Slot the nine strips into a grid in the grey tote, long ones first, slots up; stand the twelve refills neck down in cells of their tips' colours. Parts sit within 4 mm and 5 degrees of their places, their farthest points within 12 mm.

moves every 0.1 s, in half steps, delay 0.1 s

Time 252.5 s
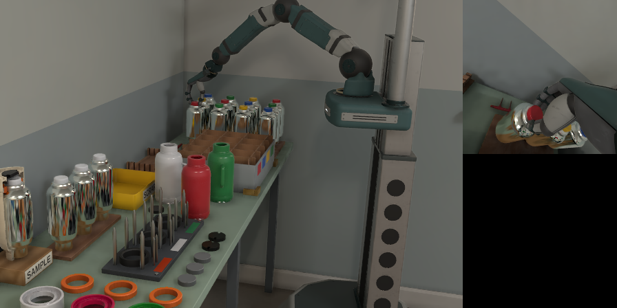C516 R467624879499600501419498559030t515523625i524567626m506568625e553523821

Rt501511498i499495499m500497499
Rt501518496i499492498m500494498
hold
Rt501516496i499490497m500492497
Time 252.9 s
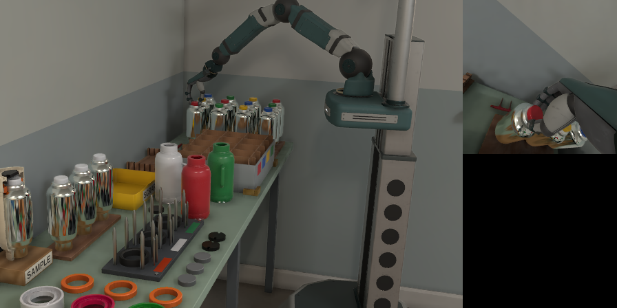C516 R467624879499600501419498559027t515525624i524567626m506568625e553523821

Rt502516496
R500498500t502517496
R500486500
R500472500t502518495
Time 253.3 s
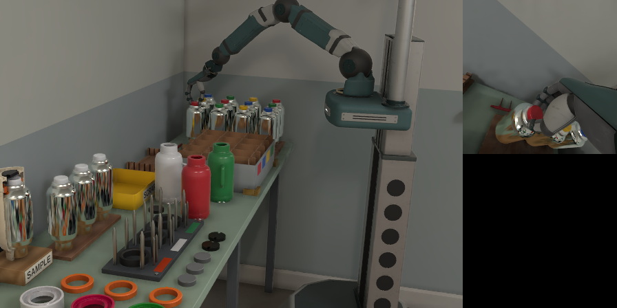C516 R467624879499600501419498559027t515525624i524566625m506568625e553523821

R500454500
R499438498t503519495m499492497
R500420494
R501406487
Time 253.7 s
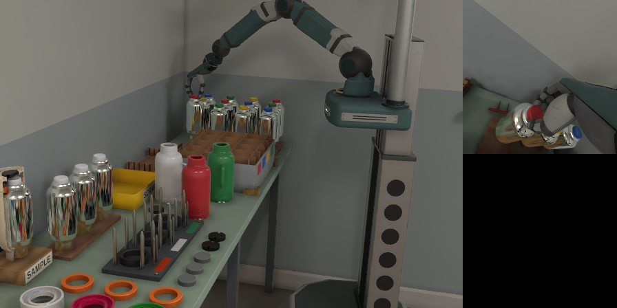C516 R467613879499600501419498559027t515525624i524566625m506568625e557516818

R503406467500496500500
R503418445499492498500
R503440424499490498500
R506464408500488500500
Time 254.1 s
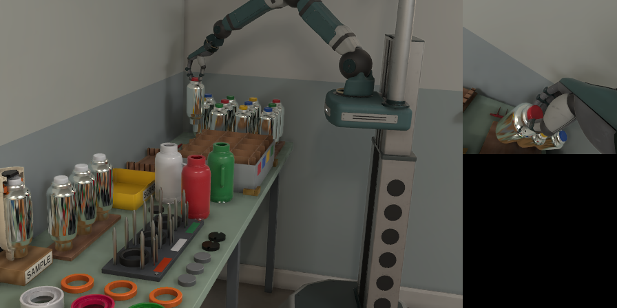C516 R468594870499600501417498556027t515525624i524566625m506568625e563505810

R507482399500486500500
R505494393499484498500
R504500392499484498500
R505500393498484501500
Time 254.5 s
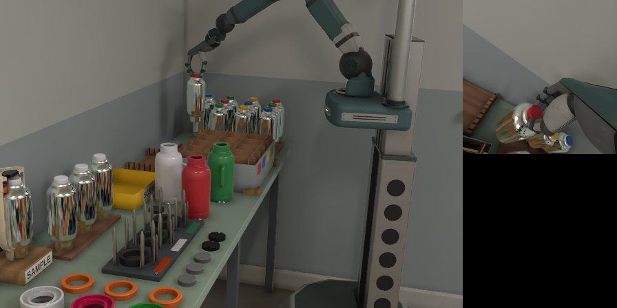C516 R470590848499600501411498546027t515525624i524566625m506568625e568497800

R505500393498484501500
R504500392499482498500
R504500392499482498500
R504500392500482500500
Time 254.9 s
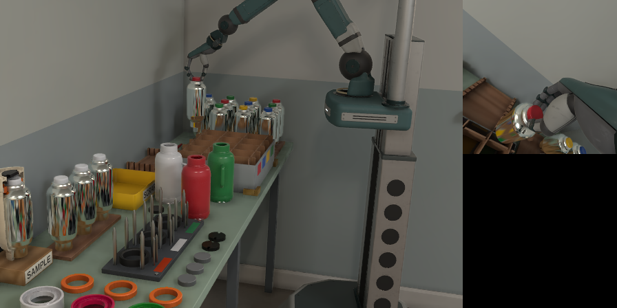C516 R471591825499600501406498534027t515525624i524566625m506568625e572493792

R504500392500480500500
R504500392500480500500
R504500392497480499500
R505500393499480498500
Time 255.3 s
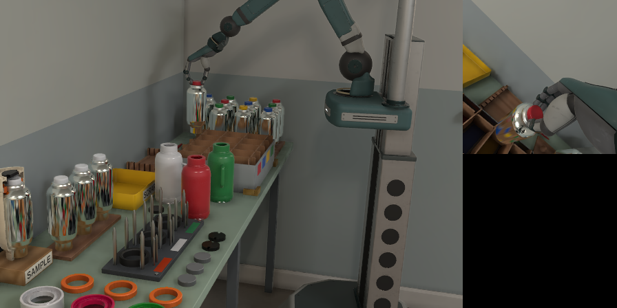C516 R472591802498600501402498519027t515525624i524566625m506568625e575490785

R505502393500480500500
R506504397498480501500
R504504409498482501500
R504506419499484498500
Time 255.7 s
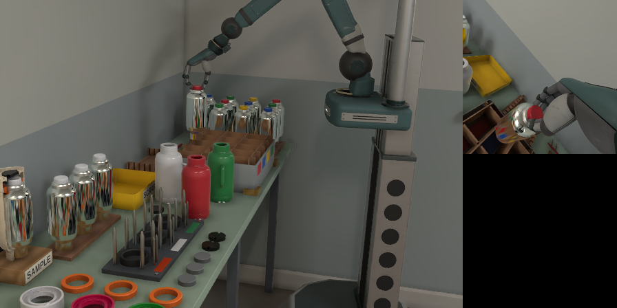C516 R474591781498600501400498504027t515525624i524566625m506568625e576489779

R503508441499490498500
R501510463498494501500
R501506480
hold
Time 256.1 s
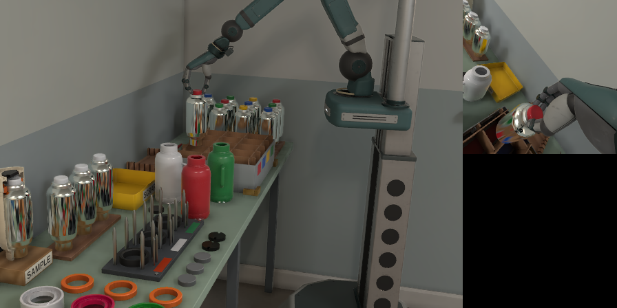C516 R474593770498600500400498497027t515525624i524566625m506568625e576490777

hold
hold
hold
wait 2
R500512500
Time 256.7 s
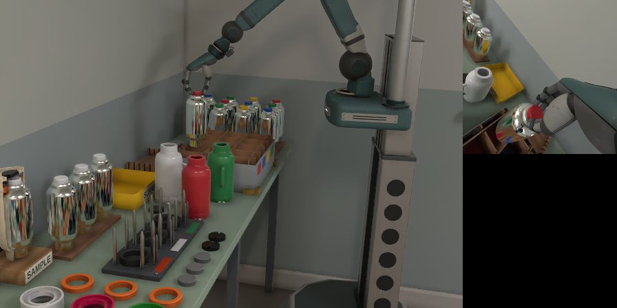C516 R474593769498600500400498497027t515525624i524566625m506568625e576490777

R498524501
R498538501t501518495i498489497m501492497
R498546501
R498548501
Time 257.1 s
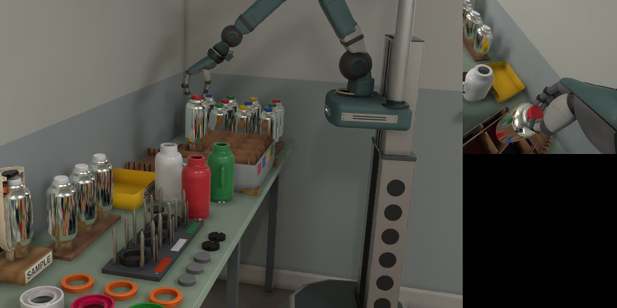C516 R474600769498600500400498497027t515525624i524566625m506568625e571492776

R500546500
R500544500
R500544500
R500552500
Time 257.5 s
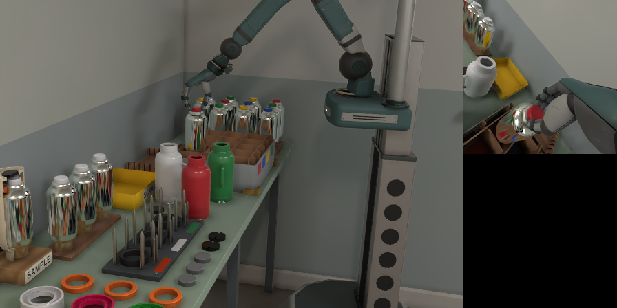C516 R474610769498600500400498497027t515525624i524566625m507568625e565496776

R501558502
R501556502
R501548502
R500536500
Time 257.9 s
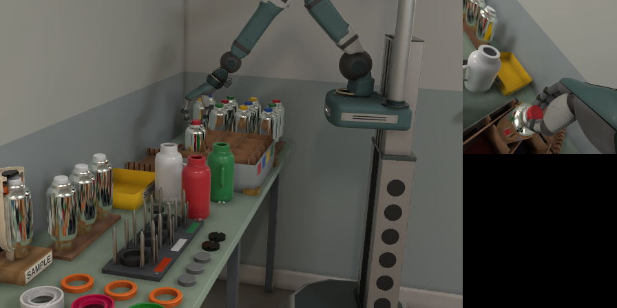C516 R474622770499600500400499497027t515525624i524566625m507568625e557501776

R500522500
R500510500t503519495m499492497
hold
hold
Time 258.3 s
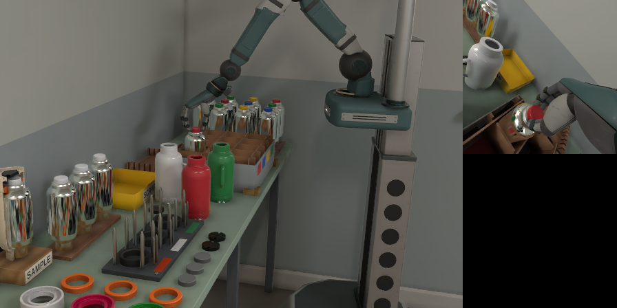C516 R474626770498600500400498497027t515525624i524566625m507568625e556503776

Rt501509498i499495499m500496499
R500500500t499500500i501500500m501500500
R502496499t500498500i500502500m500502500
R500494500t500496500i500504500m500504500
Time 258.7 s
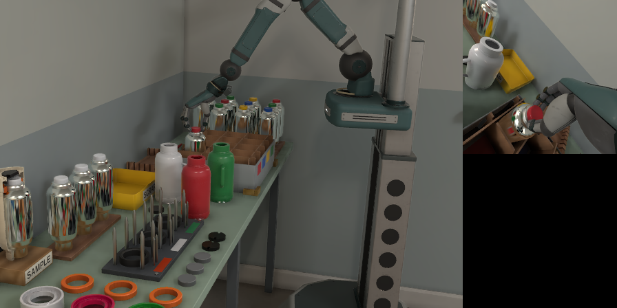C516 R474626769498600500400498497030t515523624i525567625m507569625e556503776

R501486502t500491500i500512500m500510500
R501476504t500490500i500512500m500511500
R502458510500502500500t500493500m500507500
R505444524500504500500i499503500
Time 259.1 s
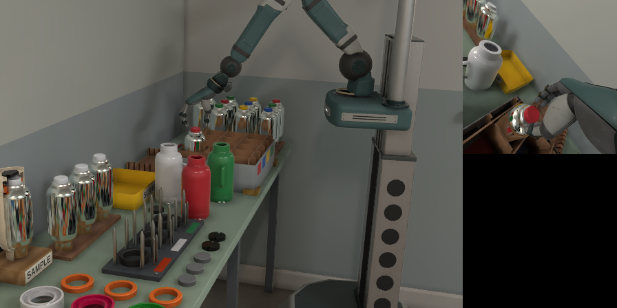C516 R474620770498600500400498498051t515514624i524580625m507580625e559500777

R512456555500510500500
R517478585500518500500
R516492601500520500500
R518498604500522500500
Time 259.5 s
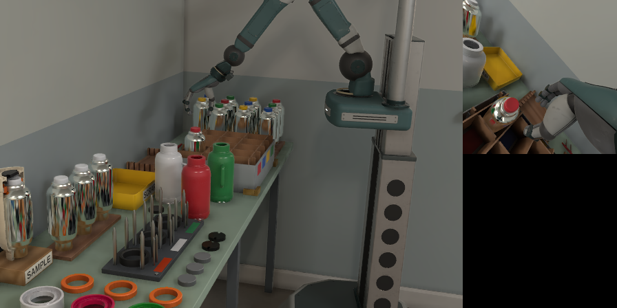C516 R477614786498600500400498509053t515513624i524580626m507580625e565496782

R521500607500522500500
R521500607502522499500
R520500610502522499500
R520498610500522500500
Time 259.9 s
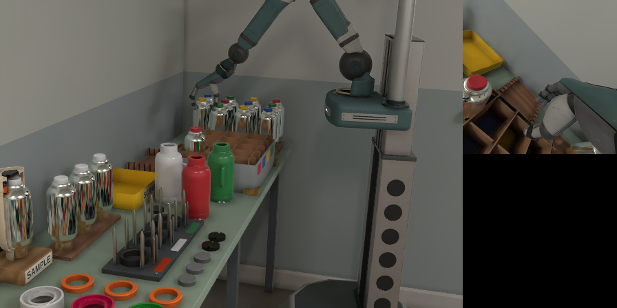C516 R481614809498600500403498526053t515513624i524580626m507580625e567495790

R521498607500522500500
R522500609500522500500
R522500609502522499500
R521500607502520499500
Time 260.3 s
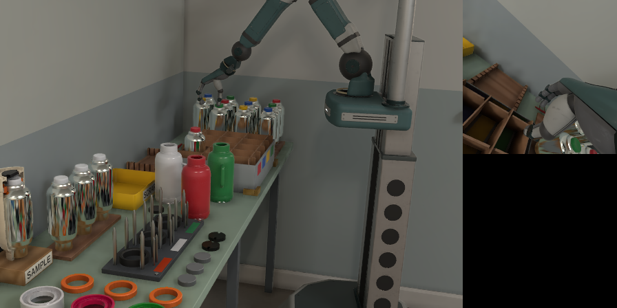C516 R485614832498600500409498542053t515513624i524580626m507580625e568497798

R523500607502520499500
R523498607500520500500
R523500607500520500500
R522504603500518500500
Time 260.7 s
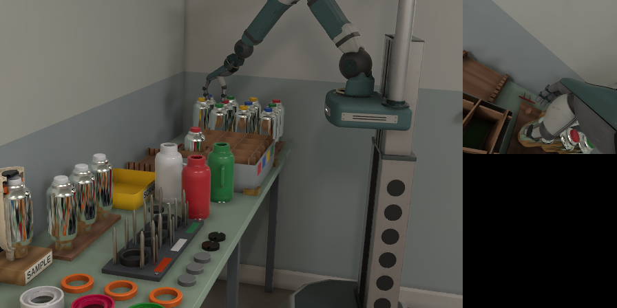C516 R490614854499600501417499555053t515513624i524580626m507580625e569499807

R519514591502516499500
R515520575502512499500
R511522553502508499500
R509520531501506502500
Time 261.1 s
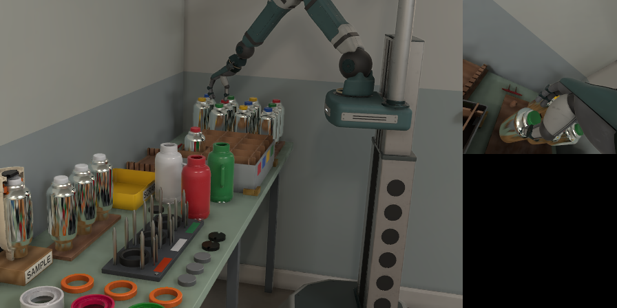C516 R493618870500600501422499563053t515513624i524580626m507580625e567504815

R506512515
hold
hold
hold
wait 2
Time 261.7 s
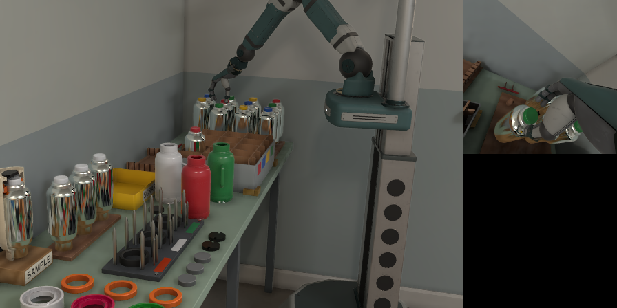C516 R493619872499600501423498564053t515513624i524580626m507580625e567505816

hold
R499510503t500506500i500495500m500495500
R499518503
R499522503t500506500i500495500m500495500
R498522501499500498500t500505500i500495500m500495500
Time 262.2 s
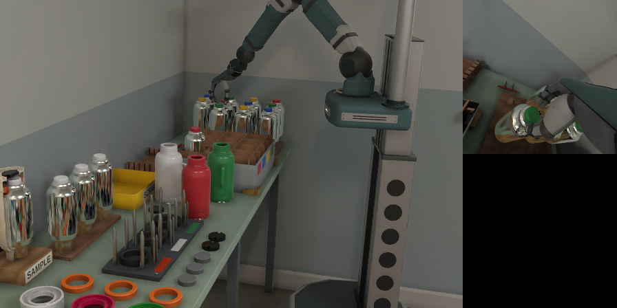C516 R493622873499600501423498564042t515518625i524576626m507575625e565507817

R498514501t500504500i500494500m500495500
Rt500504500i500494500m500495500
Rt500504500i500494500m500495500
Rt500505500i500494500m500495500
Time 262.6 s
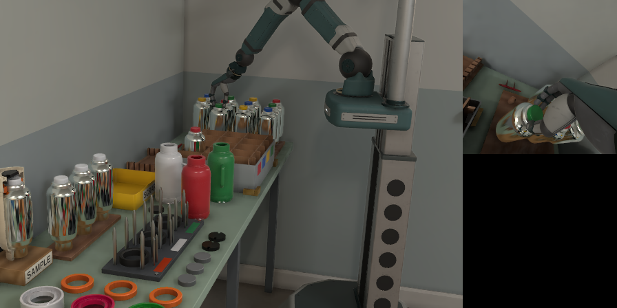C516 R493624873500600501423499564031t515523625i524568626m507569625e565508818

Rt500500499i500494500m500498500
Rt500505499i500498499
Rt501513497i499496498m500496498
Rt502518496i499494498m499494498
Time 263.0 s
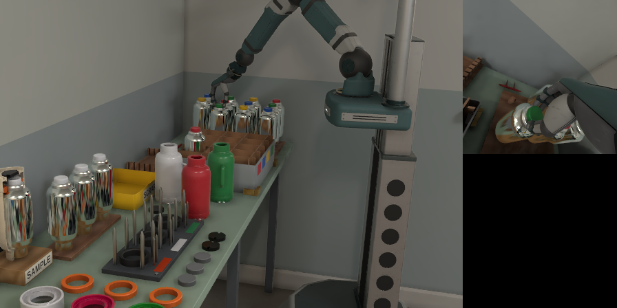C516 R493624873499600501423499564029t515524624i524567625m507568625e565508818

Ri499493498
Ri499491498m500493498
Rt501516496m500492497
hold
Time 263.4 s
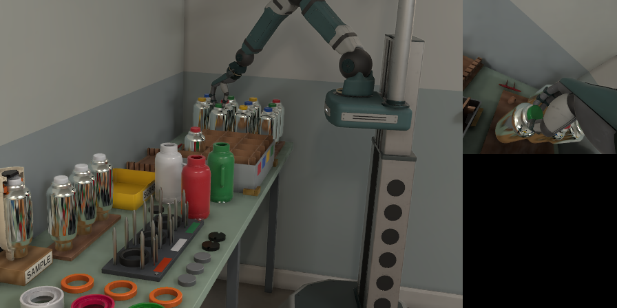C516 R493624873499600501423499564027t515525624i524567626m506567625e565508818

R500498500t502517496
R500486500i498491497
R500472500m500492497
R500456500t502518495i499490497
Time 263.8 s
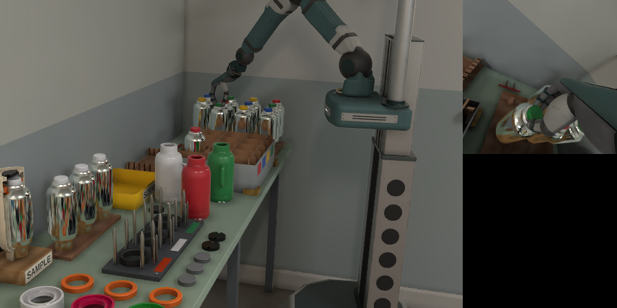C516 R493621873499600501423499564027t515525624i523566625m506567625e566507817

R500442500
R500422496
R503408490500498500500
R511408472500496500500
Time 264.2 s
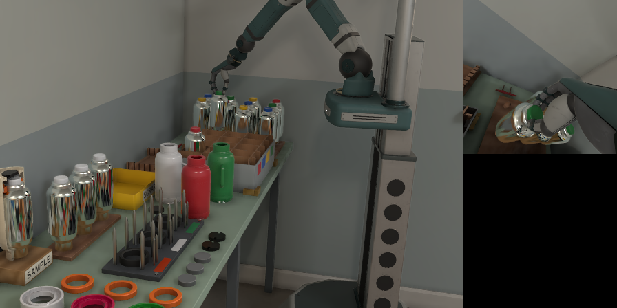C516 R493605872499600501423499564027t515525624i524566625m507567625e572499811

R517416453500496500500
R523438431500492500500
R530460416500490500500
R533480406499490498500
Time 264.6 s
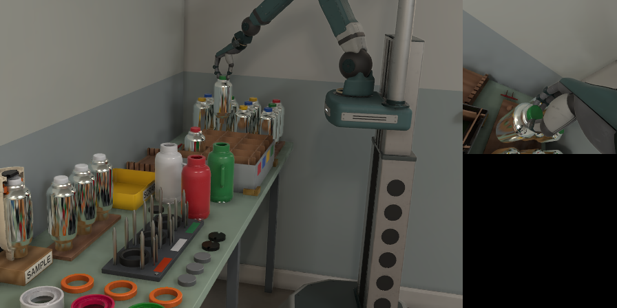C516 R498591858499600502419498559027t515525624i524566625m507567625e583490800

R534492404497488499500
R533500404499486498500
R533504404500486500500
R528506415498488501500
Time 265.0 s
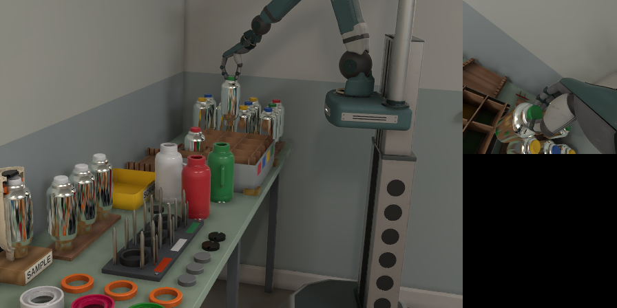C516 R506590838499600502414498551027t515525624i524566625m507567625e593484789

R524508427497490499500
R516510447499492498500
R509510467499494498500
R503506484
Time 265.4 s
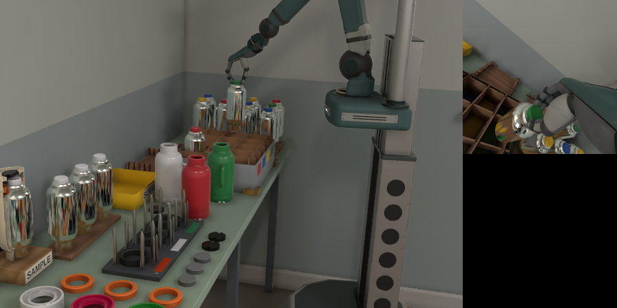C516 R510592826499600501411499545027t515525624i524566625m507567625e598483785

hold
hold
R499500498500500500500
hold
hold
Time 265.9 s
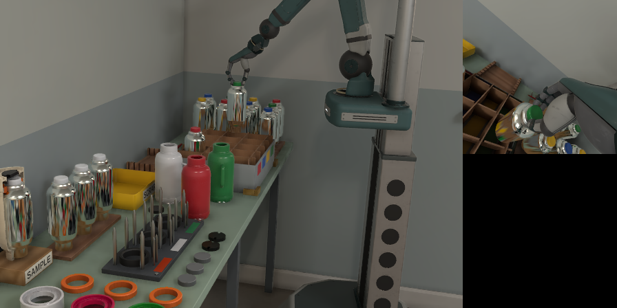C516 R510593825499600501411499545027t515525624i524566625m507567625e598483785

hold
hold
R498512501
R498524501
R498538501
